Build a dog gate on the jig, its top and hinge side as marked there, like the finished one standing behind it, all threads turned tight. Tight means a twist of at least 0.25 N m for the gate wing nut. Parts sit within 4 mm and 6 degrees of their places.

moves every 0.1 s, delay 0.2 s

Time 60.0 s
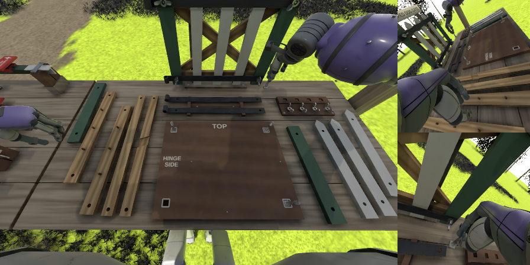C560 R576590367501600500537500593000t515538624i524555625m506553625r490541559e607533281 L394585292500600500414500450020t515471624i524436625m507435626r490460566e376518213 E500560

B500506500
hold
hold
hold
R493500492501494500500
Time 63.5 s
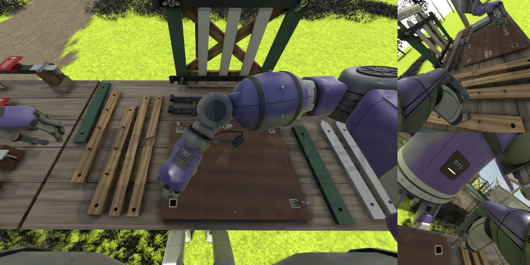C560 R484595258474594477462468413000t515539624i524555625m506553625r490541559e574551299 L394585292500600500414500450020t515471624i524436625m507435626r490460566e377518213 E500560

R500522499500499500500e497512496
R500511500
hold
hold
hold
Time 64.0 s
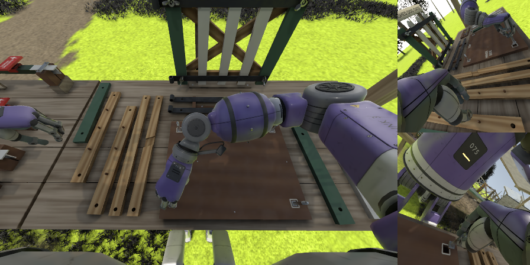C560 R482607256475593474467467412000t515539624i524555625m506553626r490541559e571557297 L394585292500600500414500450020t515471624i524436625m507435626r490460566e377518213 E500560

hold
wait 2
R500500501500500501500
R501501501500498502500
R501502500500497502500
R501502500499497501500
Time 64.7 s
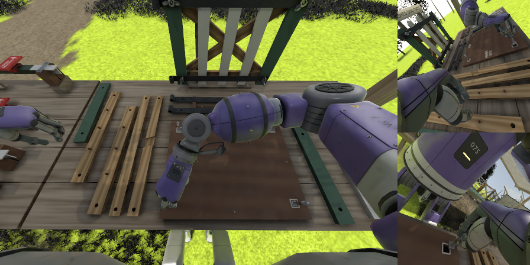C560 R483607256474593475468467411000t515539624i524555625m506553626r490541559e571557297 L394585292500600500414500450020t515471624i524436625m507435626r490460566e377518213 E500560

R500502500499497501500
R500502501499497502500
R501502501500496502500
R501501501500497502500
R500501500499497502500
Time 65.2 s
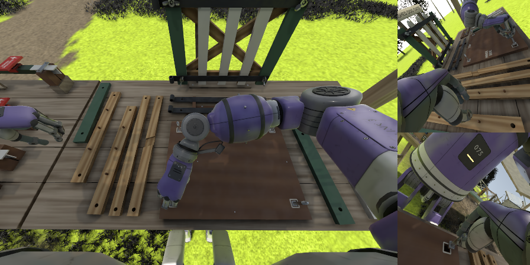C560 R483608256473592472473465410000t515539624i524555625m506553626r490541559e571559297 L394585292500600500414500450020t515471624i524436625m507435626r490460566e377518213 E500560

R501502500499497502500
R501502500499497501500
R500502501499497501500
R500503501499497501500
R500504500
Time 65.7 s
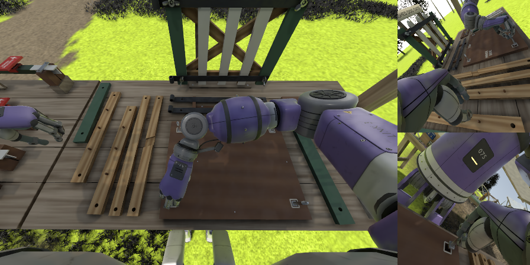C560 R483609256472591469480463409000t515539624i524555625m506553626r490541559e570560296 L394585292500600500414500450020t515471624i524436625m507435625r490460566e377518213 E500560

R501504500
R502503501
R503501503
R504500504
R502500503502500499500
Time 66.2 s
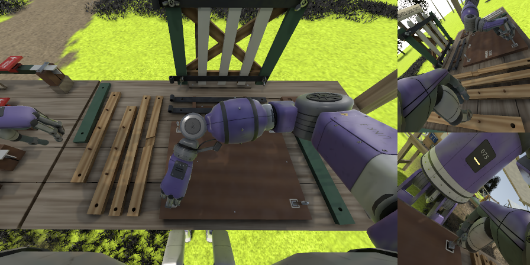C560 R484610257472590468482462409000t515539624i524555625m506553626r490541559e570561296 L394585292500600500414500450020t515471624i524436625m507435626r490460566e377518213 E500560

R499500499505500495500
R496499496508500492500e487484511
R495499495509500492500e484482513
R494500495508500492500
R495500494507500492500
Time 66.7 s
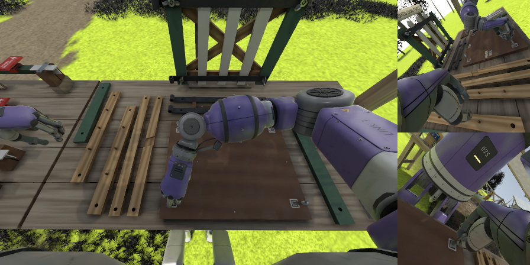C560 R484611257479595476479471406000t515539624i524555625m506553626r490541559e566556299 L394585292500600500414500450020t515471624i524436625m507435626r490460566e377518213 E500560

R495499495507500493500
R495500495507500493500
R495501495506500494500
R495501495505500495500
R496501496504500497500
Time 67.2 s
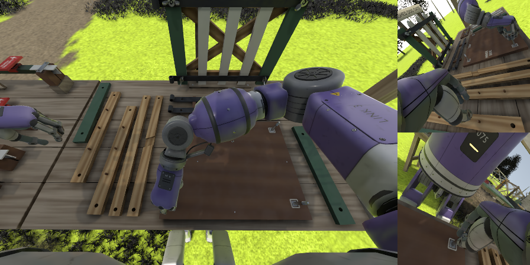C560 R481611255492599489477487404000t515539624i524555625m506553626r490541559e556550303 L394585292500600500414500450020t515471624i524436625m507435626r490460566e377518213 E500560

Rt500505499m500496498
hold
hold
hold
R500500500 Lt500502501i500497501
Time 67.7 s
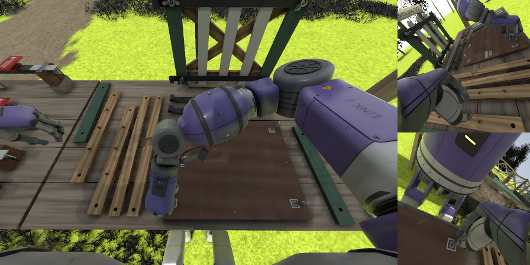C560 R480611254496600493476492403000t515538625i524554625m506553625r490541559e553549303 L394585292500600500414500450020t515471624i524436625m507435626r490460566e377518213 E500560

Lt499511502i500487502m500493501r500501506
Lt499526502i499472502m499478502r500500526
Lt500531500i498469500m498471502r498474550
Lt501529497i497474497m498472500r496437546
Lt501518496m498481498r497437524
Li499494498m499488497r500468505
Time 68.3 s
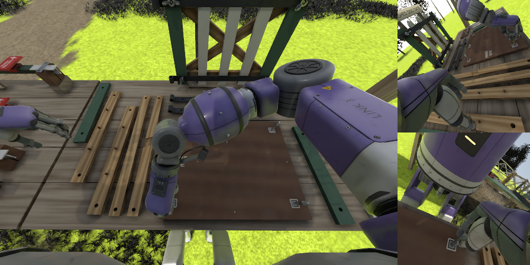C560 R480611254495600493476492403000t515538625i524554625m506553625r490541559e553549303 L394585292500600500414500450078t515500626i523404627m505410628r488448610e377518213 E500560

Lt500503499r501487498
Lr501494499
hold
hold
hold
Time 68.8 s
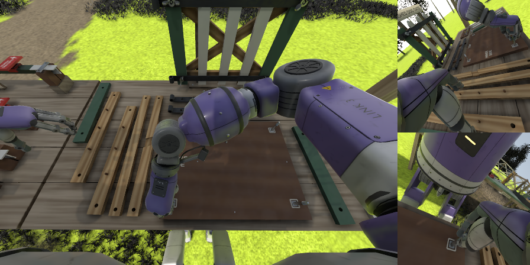C560 R480611254495600493476492403000t515538625i524554625m506553625r490541559e553549303 L394585292500600500414500450096t515512623i521396625m504394625r487394622e377518213 E500560

hold
L502500501t500498501i500501500m500501500
Rt500503499i500499500m500498499 L510502505500503500500t500489501i500506500m500507500r500506500
Rt500499500i500501500m500501500 L522505510500506500500t500484501i500510500m500512500r500512500
L535509516500510500500t500488501i500509500m500513501
R500498500t500498500i500502500m500502500 L547512521500513500500t500493500i500510499m500513500r500511500
R500487500t500498500i500502500m500502500 L554513525500515500500i500511500m500512500r500511500
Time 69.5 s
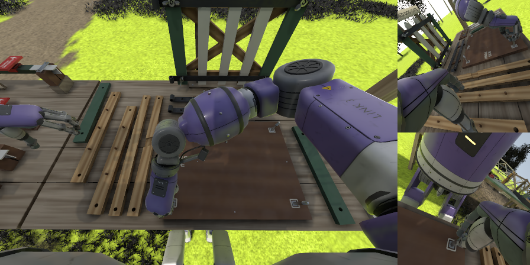C560 R480611254495600493476492403002t515537625i524555626m506554626r490541559e553549304 L400587295500600500411500454081t515501624i521406626m504403625r488402622e376520218 E500560

R502474501500501500500t500497500i500503500m500504500 L556513526500516500500t500498498i500511500m500512500r500511500
R514464504500504499500t500493500i500508500m500509500r500499503e519475504 L556513526500516500500t500492500i500506500m500505500r500511500
R528461509500509499500i500507500r500499505e539470502 L557514526500516500500t500488500i500505500m500505500r500505500
R546471514500514499500r500499505e564474493 L558515526500515500500t500497500i500502500m500501500r500504500
R559487517500517499500i500501500e581484479 L555517525500514500500t500497500i500504500m500503500
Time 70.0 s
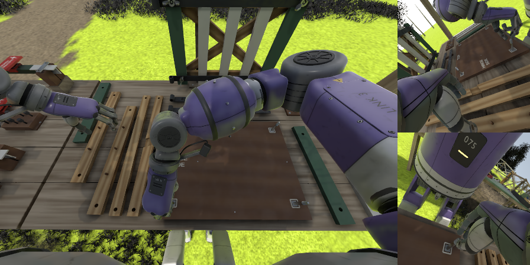C560 R484600255496600494472493404015t515532625i524562626m506562625r490541561e561540305 L428594308500600500402500481057t515491625i521420625m504419625r488419622e377532244 E500560

R565494519501519499500r500500502e587487464 L541525518501511500500t500498500i500501500
R567495520501520499500e588487450 L527535512501508500500i500501500m500501500
R565495520500519499500e578487440 L511538505t500494500i500503500m500502500
R564495521500519498500 L503535501t500499500i500501500m500501500
R566495520500520498500 L499529499t500499500i500499500
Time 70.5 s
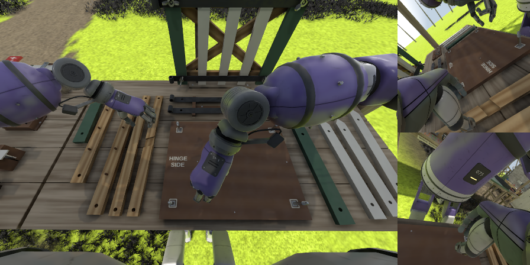C560 R515592264495600497443494418020t515529625i524564626m506564626r490540566e604532285 L449607318500600500400500501048t515485624i521423625m504422625r488422622e385543263 E500560

R565496517501519498500 L499519500t500501500m500499500e503505503
R566496518501519498500 L500510500
R567495520500520497500
R567495521500520497500
R565496521500519498500
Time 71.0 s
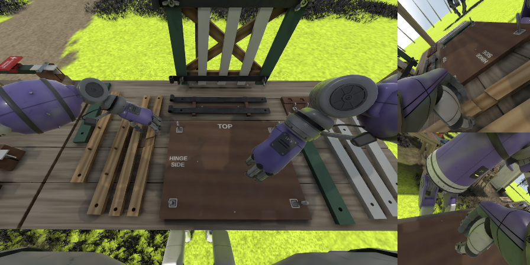C560 R549590275496600499418496443020t515529625i524564626m506564626r490540566e626528245 L450618318500600500400500501046t515484625i521423625m504423625r488422622e387546264 E500560

R566496520500519498500
R566495520500519498500
R565495520500519498500e501500480
R562496520499518498500e501502489
R555497518499516498500e501501496
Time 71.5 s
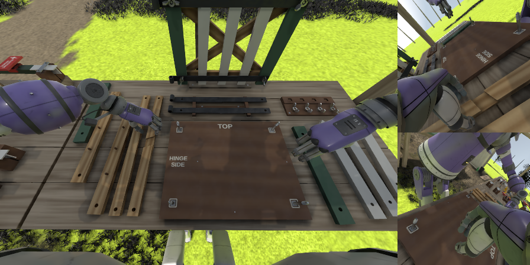C560 R586586286498600500402498478020t515529625i524564626m506564626r490540566e628526226 L450618318500600500400500501046t515484625i521423625m504422625r488422622e387546264 E500560

R545497514500513498500e501500500
R533498511500510498500e501500501
R524498508500507498500
R512499505500504499500
hold
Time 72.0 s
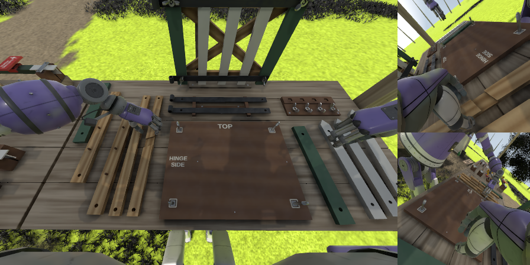C560 R607585292500600500400500500020t515529625i524564626m506564626r490540566e628527225 L450618318500600500400500501046t515484625i521423625m504422625r488422622e387546264 E500560

hold
R500500500
L500501500
L500507500
L500514500499501499500
L500516500
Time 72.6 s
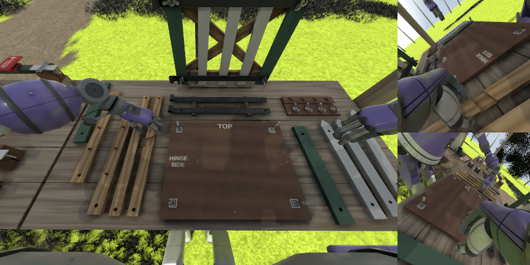C560 R609585293500600500400500502020t515529625i524564626m506565626r490540566e628527225 L450619318500600500400500501046t515484625i521423625m504422625r488422622e387546264 E500560

L500513500500500500500
L500507500
hold
hold
hold
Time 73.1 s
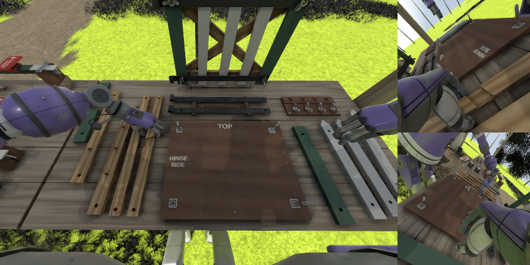C560 R609585293500600500400500502020t515529625i524564626m506565626r490540566e628527225 L450624318500600500400500501046t515484625i521423625m504422625r488422622e388549265 E500560

Lt500494500i500506500m500506500r500506500
Lt500488500i500511500m500511500r500512500
Lt500495500i500502500m500501500r500506499
Lt501487497i500506499m500502499r500504499
Lt502476493i500512497m500505498r500504499
Lt503471490i500516495m500508497r500505499
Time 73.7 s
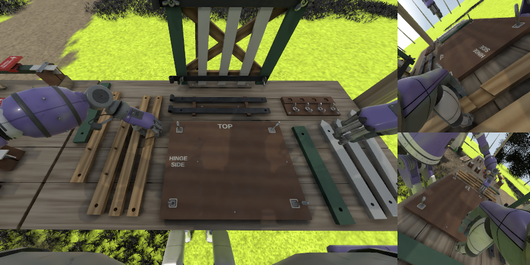C560 R609585293500600500400500502020t515529625i524564626m506564626r490540566e628527225 L450624318500600500400500502032t515476624i521429625m504428625r488429622e388549265 E500560

Lr500506499
Lt502471490i499519495m500510498
L500500500
hold
Li500518495m501508497r501505499
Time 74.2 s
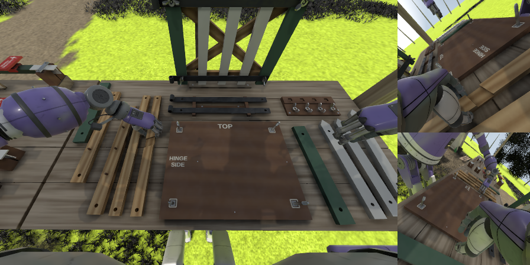C560 R609585293500600500400500502020t515529625i524564626m506564626r490540566e628527225 L450624318500600500400500502030t516475624i520430625m504430625r487431622e388549265 E500560

hold
L500494500
L500484500
L500468500
L500454500
L504446499500501500500t500471490i499517495e493478498
L512444496499504500500e496479502
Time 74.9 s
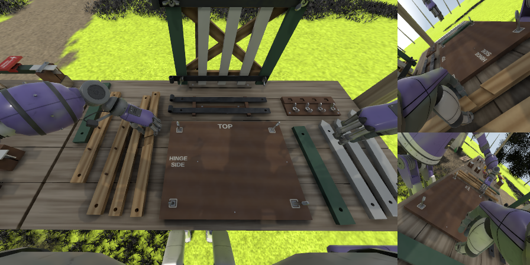C560 R609585293500600500400500502020t515529625i524564626m506565626r490540566e628527225 L450615318500600500400500501030t516475624i521430625m504430625r488431622e386544263 E500560

L527457492499509500500e505488513
L545476489499514500500e516500526
L557493488498518500500e526508537
L563499489498520500500e535511543
L563500490499520500500e541510543
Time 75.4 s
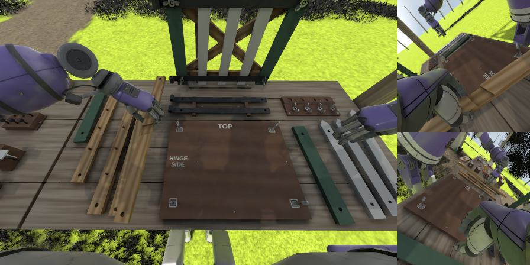C560 R609585293500600500400500502020t515529625i524564626m506565626r490540566e628527225 L464595315500600499401500517030t516475624i520430625m504430625r488431622e391541273 E500560

L563500488499519500500e546509541
L561501485499519500500e548508537
L561500481499519500500e553507534
L560500479499519500500e556506529
L560499477499519500500e559504525
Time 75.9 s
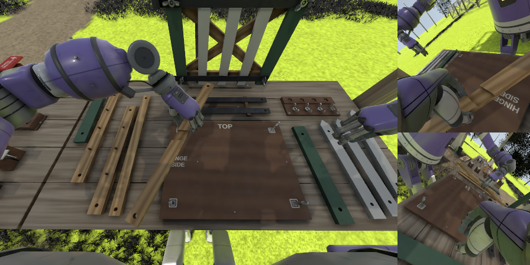C560 R609585293500600500400500502020t515529625i524564626m506565626r490540566e628527225 L496595308499600497414500551030t516475624i520430625m504430625r488431622e415545294 E500560

L558500477499518500500e562504520
L556500479500518500500e563503514
L551502483500516500500t499471490e560502508
L543506486500513500500e553503503
L530510491499509500500e538505500
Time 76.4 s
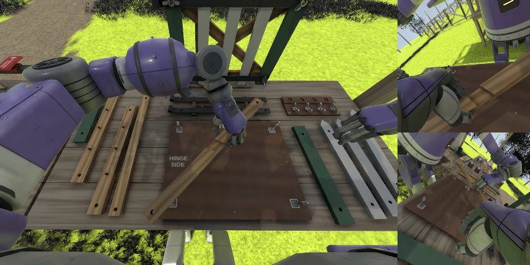C560 R609585293500600500400500502020t515529625i524564626m506564626r490540566e628527225 L529595296497600497437500578030t516475624i520430625m504430625r488431622e447547303 E500560

L516513495500505500500
L505512498
L501506500
hold
hold
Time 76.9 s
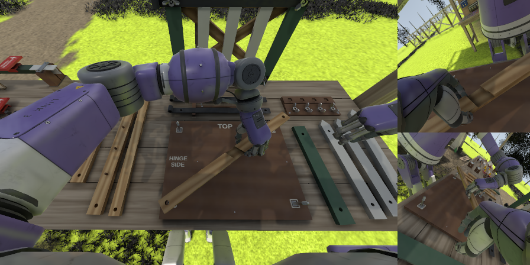C560 R609585293500600500400500502020t515529625i524564626m506564626r490540566e628527225 L538600293496600497445500583030t515475624i520430625m504430625r488431622e458549303 E500560

hold
hold
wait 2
L500505500500501500500
L500510500
L500512499500501500500
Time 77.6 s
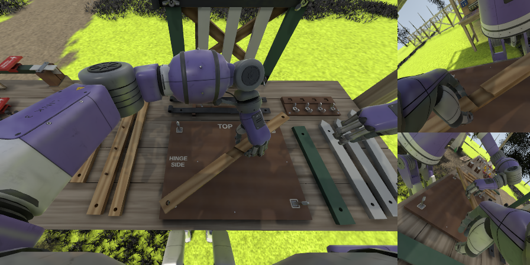C560 R609585293500600500400500502020t515529625i524564626m506565626r490540566e628527225 L538600294496600497445500583030t515475624i520430625m504430625r488431622e458549303 E500560

L500510500
L500508500
L500508500
hold
hold
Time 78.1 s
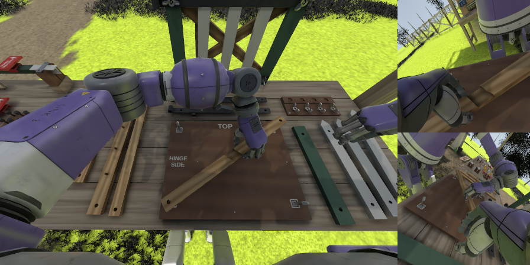C560 R609585293500600500400500502020t515529625i524564626m506565626r490540566e628527225 L538606293496600497446500584030t515475624i520430625m504430625r488431622e458552302 E500560

hold
hold
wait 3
L500509500
L500519500
L500524500
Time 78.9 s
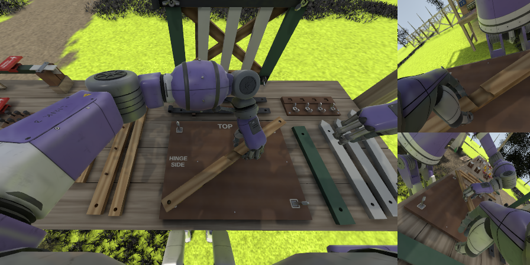C560 R609585293500600500400500502020t515529625i524564626m506565626r490540566e628527225 L538607293496600497446500584030t515475624i520430625m504430625r488431622e459553301 E500560

L500523500500500501500t499472490i500517495r500506498
L500518500e504505497
L500514499
L500507500
Lt499470490i500517495r501505499
